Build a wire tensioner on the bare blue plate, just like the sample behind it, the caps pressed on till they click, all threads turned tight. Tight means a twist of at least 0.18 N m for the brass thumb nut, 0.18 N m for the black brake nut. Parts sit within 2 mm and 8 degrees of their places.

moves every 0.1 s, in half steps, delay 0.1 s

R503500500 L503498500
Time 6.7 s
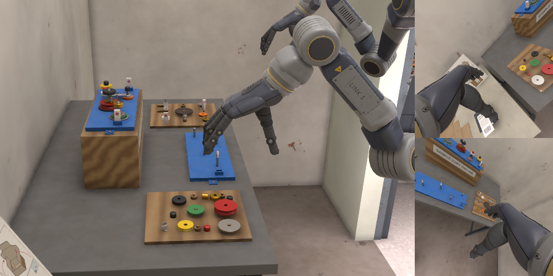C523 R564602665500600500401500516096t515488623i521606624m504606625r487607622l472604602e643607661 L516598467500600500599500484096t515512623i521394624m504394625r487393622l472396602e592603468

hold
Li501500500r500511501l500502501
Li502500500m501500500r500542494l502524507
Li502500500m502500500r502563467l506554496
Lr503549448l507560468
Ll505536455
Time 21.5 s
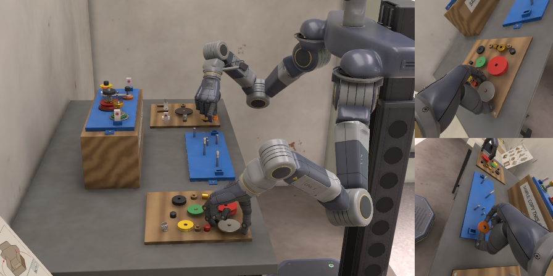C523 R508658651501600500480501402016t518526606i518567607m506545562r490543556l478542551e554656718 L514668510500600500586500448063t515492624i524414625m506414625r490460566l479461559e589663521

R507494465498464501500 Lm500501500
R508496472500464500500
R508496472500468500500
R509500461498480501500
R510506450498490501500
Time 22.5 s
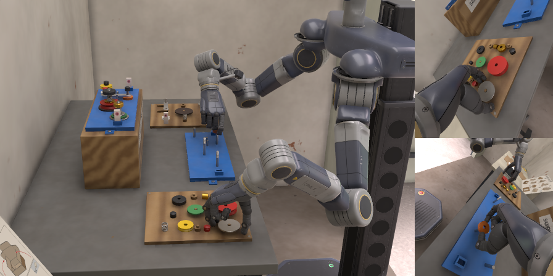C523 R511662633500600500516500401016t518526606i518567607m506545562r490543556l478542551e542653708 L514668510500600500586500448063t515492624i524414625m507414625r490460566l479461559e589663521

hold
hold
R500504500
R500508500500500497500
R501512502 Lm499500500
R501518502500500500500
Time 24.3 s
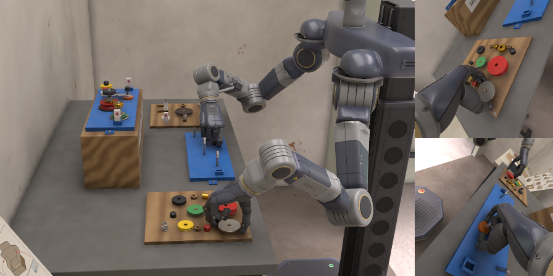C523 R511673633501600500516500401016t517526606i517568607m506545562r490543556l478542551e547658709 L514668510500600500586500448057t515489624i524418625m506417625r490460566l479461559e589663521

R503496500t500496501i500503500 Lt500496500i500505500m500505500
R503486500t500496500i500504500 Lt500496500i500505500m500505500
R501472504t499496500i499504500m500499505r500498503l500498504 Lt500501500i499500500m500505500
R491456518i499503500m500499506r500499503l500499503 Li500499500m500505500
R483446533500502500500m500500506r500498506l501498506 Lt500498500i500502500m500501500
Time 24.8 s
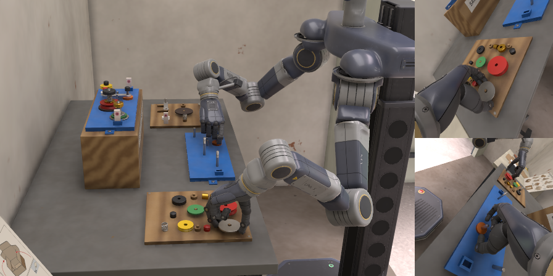C523 R511668634500600500516500401024t517520607i517573607m506544565r490542558l478540553e546657709 L514668510500600500586500448050t515487625i523422625m506423625r490460566l479461559e589663521

R476458546500508500500m500500506r500500504l501499504 Lt500492499i500505499m500503499r500500499l500500499
R473476552500516500500m500500506r500500504l501499504 L503498500t501487498i499507499m500505498r500500497l501500497
R480488541500526500500r500500502 L501492502t501486498m500506498
R486496527500534500500r500500502l500500502e520502520 L503482503i499508499m500507498r500500497l501499497
R485498531500538500500r500499502 L502472506r500500497
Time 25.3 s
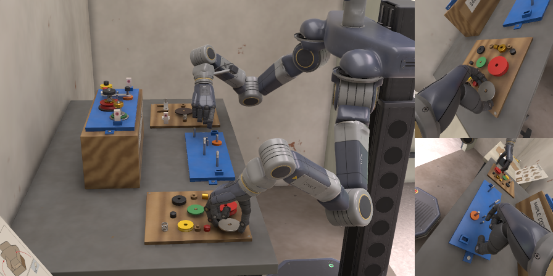C523 R505660644501600500503500400025t516519607i516574607m506544574r490541564l479539559e545653713 L514668510500600500586500448047t515485624i523423625m506424625r490460564l479461557e589663521

R478498542500538500500 L500468513m500506499r500500497l500500498
R472498553501538502500 L499466533r500500497l500500498e501486486
R467498563501538502500 L498468554e513482481
R466498565500538500500 L500474571i500507499r500499497l500499498e511488485
R466498565500538500500 L499482579e499500498
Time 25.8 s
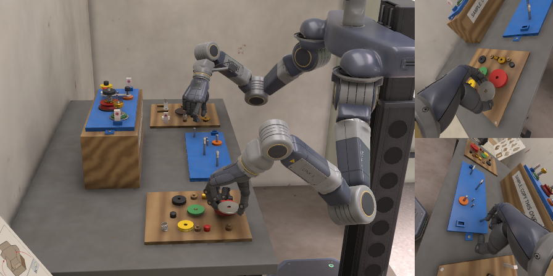C523 R497660656500600500467500405025t516519607i516574607m506544574r490540566l479539560e552654719 L514660517500600500586500448046t515485624i523424625m506425625r490460559l479460554e589659518

R465498564500536500500 L496486582
R465498564501536502500 L496488582r500499499l500499499
R465498564501538502500 L498488581
R467498563500538500500 L499488582
R467496563500538500500 L499490582r499499499
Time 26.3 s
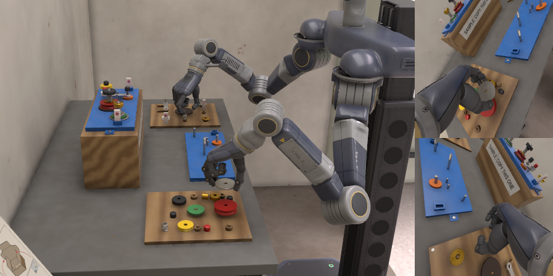C523 R487660674500600500436500423025t516519607i516574607m506544574r490540566l479539560e557654722 L513656539500600500586500448046t515485624i524424625m506425625r490459557l478459552e586661520

R465496564501538502500 L498490581
R465498564501538502500e505490512 L498488581e467492504
R465498564501538502500e502488512 L498488581e463488503
R467498563501538502500e499490508 L498488581
R468498558500538500500 L498488581
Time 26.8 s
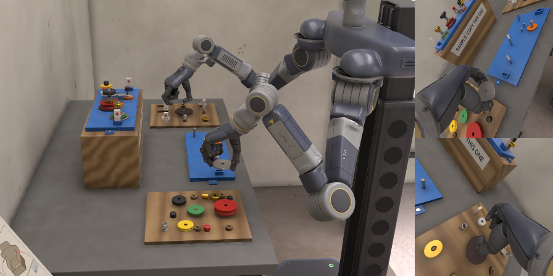C523 R476659694500600500411500455025t516519607i516574607m506544574r490540566l479539560e558653725 L512653564500600500586500448046t515485624i524424625m506425625r490458556l478458551e577660522

R476498546500538500500 L498490578
R485498531501536502500 L497490576
R487498522501534502500 L499492569
R487500522501532502500 L501496560
R481504537501520502500 L500504550
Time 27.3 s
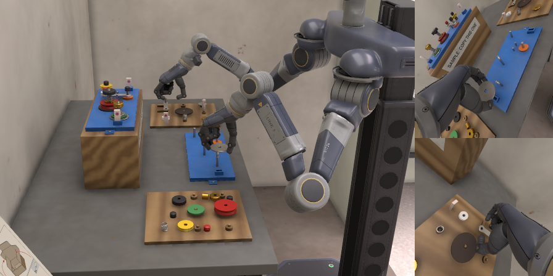C523 R470659704500600499401500488025t516519607i516574607m506544574r490540566l479539560e558652725 L511651585500600500586500448046t515485624i524424625m506425625r490458556l478458551e563656526

R475510548 L501512544
R480522538 L501520528
R490530519 L501522510e511510501
R498520507 L503514500
hold
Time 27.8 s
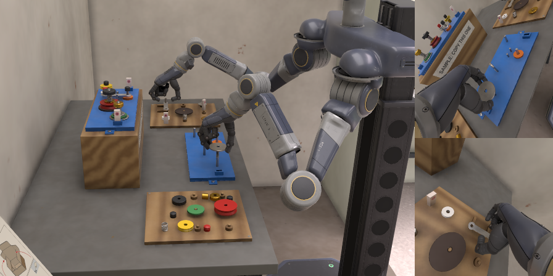C523 R465665713500600500400500493025t516519607i516574607m506544574r490540566l479539560e557652725 L510656593500600500586500448046t515485624i524424625m506425625r490458556l478458551e560657530

hold
L502498499
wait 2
L500498497
R502498496
L502500496
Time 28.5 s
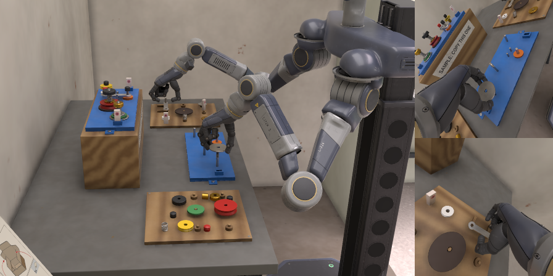C523 R465665713500600500400500493025t516519607i516574607m506544574r490540566l479539560e558652725 L510656593500600500586500448046t515485624i524424625m506425625r490458556l478458551e561657530

R502498499
hold
hold
R502504499t500505500i500495500 L500502500
R503514497 L500506500
R504522499e507504499 L502508499
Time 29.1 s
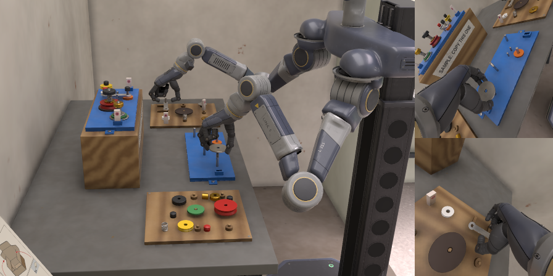C523 R465665713500600500400500493024t516520607i516573608m506544574r490540566l479539560e558652725 L510656593500600500586500448046t515485624i524424625m506425625r490458556l478458551e561658530

R503524500502500499500i500498500 L503506500
R503522500t500499500i500499500 L503504500
R502518499t500500499i500497499m500500499r500500499l500500499 L500502497
R502508499t501502500i500499500m500500501r499500500l501500500
Rt500502499i500498499m500499500 L503500497
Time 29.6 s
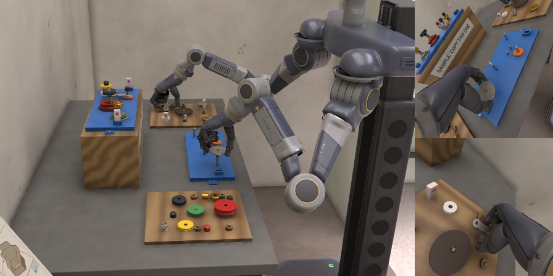C523 R465672713500600500400500493018t516523606i517568607m506544574r490540566l479539560e560654724 L510658593500600500586500448046t515485624i524424625m506425625r490458556l478458551e563659530

Rt501501500i500501500m500500501r500500501 L504502499
R503498500 L503506500
Ri500501501 L501516502
L502528499t500491499i499505500m500505500r500499499l500500499
L502534499t500493499i500504500m500504500
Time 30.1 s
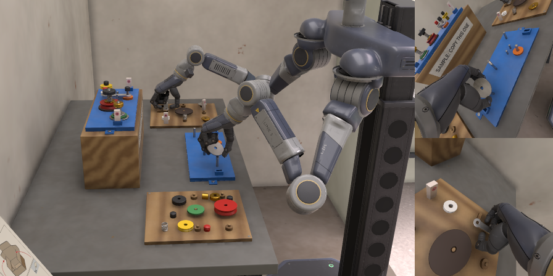C523 R465672713500600500400500493016t518525606i517568607m506544575r490540566l479539560e560655724 L510660593500600500586500448030t516475623i523430624m506430624r490458556l478458551e564660531

L502532499t500494500i500505500m500505500
L503524500t500496500i500504500m500504500
L502514499t500495499i500505499m500504499
L502508499t500495499i500505499m500504499
Lt500495499m500504499
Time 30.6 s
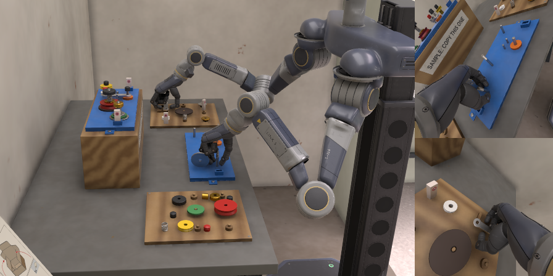C523 R465672713500600500400500493016t518525606i517568608m506544575r490540566l479539560e560655724 L510667593500600500586500448015t516466622i523437624m506436624r490457555l478458550e570665533

Li500503500m500503500
Lt500496499m500503500
Lt500496499i500503500
Lt500495499m500503500
Li499502500
Lt500495499i499502500m500502500
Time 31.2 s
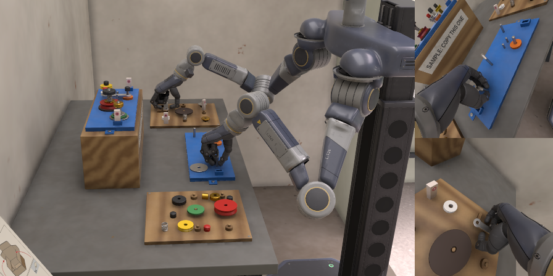C523 R465672713500600500400500493016t518525606i517568608m506544575r490540566l479539560e560655724 L510668593500600500586500448005t516463622i523443624m506443623r490457555l478458550e571665533

L500500500t500494499i500502500m500502500
Li500502500m500502500
Lt500497499i500499500m500499500r500500501l500500501
L500498500t500510501i501487502m500486502r500501502
Lt499525502i501475502m500475503r500502506l501502505
L502498499t499528502i500478502m500474502r500502509l501503508
L504490499i500483500m500483500l501502506
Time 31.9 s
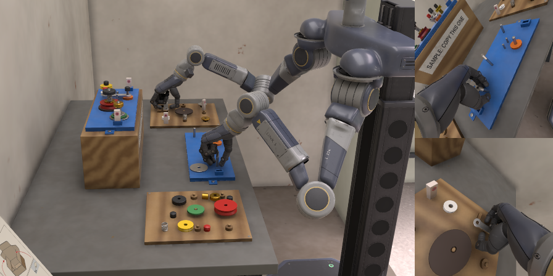C523 R465672713500600500400500493016t518525606i517568608m506544575r490540566l479539560e560655724 L510667593500600500586500448027t515473624i524431626m506431625r490458558l478459553e571665533

L504476499r500500504l501500504
L500458500
L494438500l500500501
L470440502500502500500
L433464507500506500500
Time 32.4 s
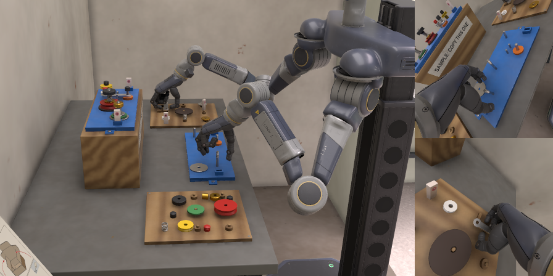C523 R465672713500600500400500493016t518525606i517568608m506544575r490540566l479539560e560655724 L509658593500600500586500448063t515492625i524415626m506414625r490459566l479461560e563660531

L416494509500506500500
L420516508500506500500e472480508
L443528504501504502500
L472536501
L492532499
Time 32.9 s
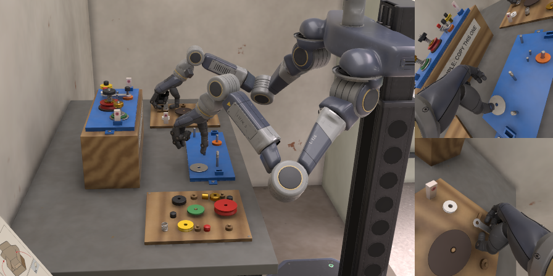C523 R465672713500600500400500493016t518525606i517568608m506544575r490540566l479539560e560655724 L491656595501600500583499444063t515492625i524414626m506414625r490459566l478461560e552652533

L499514498
hold
hold
hold
L500510497
L500522497
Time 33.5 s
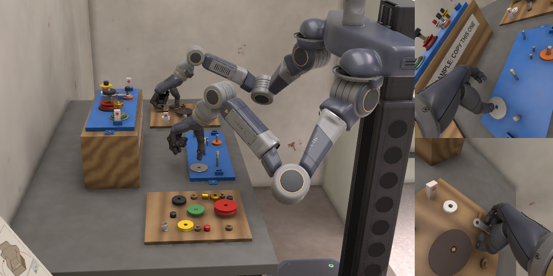C523 R465672713500600500400500493016t518525606i517568608m506544575r490540566l479539560e560655724 L489661595500600500583500444063t515492625i524414626m506414625r490459566l478461560e554654533

L500522497
L500518497
L500516497
L502512499500502500500
hold
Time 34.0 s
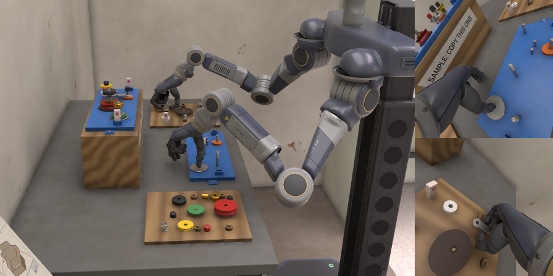C523 R465672713500600500400500493016t518525606i517568608m506544575r490540566l479539560e560655724 L488667594500600500583500444063t515492625i524414626m506414625r490459566l478461560e557657534

L502504499
hold
Lt501499500
hold
L501502492
L497502484
L495502475
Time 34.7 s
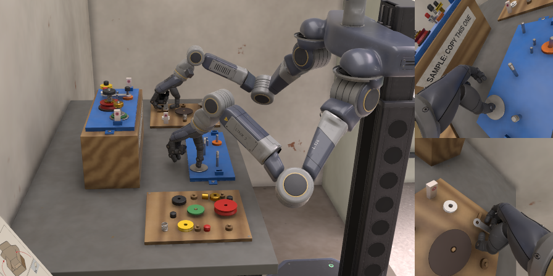C523 R465672713500600500400500493016t518525606i517568608m506544575r490540566l479539560e560655724 L488667594500600500582500443063t516492625i524414626m506414625r490459566l478461560e557657534

L494502471
L494502471t498501499
L492502472t497501499
L492502472
L495502473t497501500
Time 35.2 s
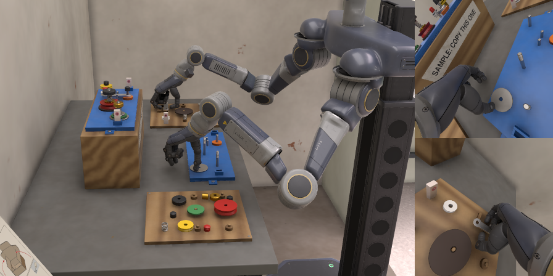C523 R465672713500600500400500493016t518525606i517568608m506544575r490540566l479539560e560655724 L486667588500600500583500444063t517492624i524414626m506414625r490459566l478461560e558657532

L495500475t500500501
L495498478
Le499494490
L500498494
hold
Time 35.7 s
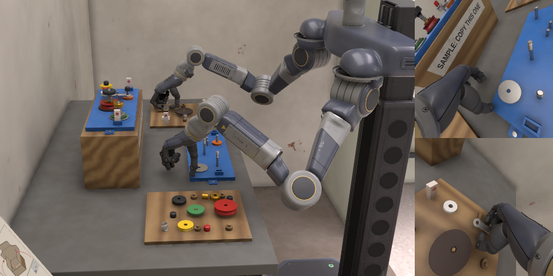C523 R465672713500600500400500493016t518525606i517568608m506544575r490540566l479539560e560655724 L484668582500600500582500443063t515492625i524414626m506414625r490459566l478461560e560656530

hold
L507492505t500497500i500502500m500504500
L511484509t500489500i500510500m500512500
L513484512m500512500
L516490513t500490500i500511500m500512500
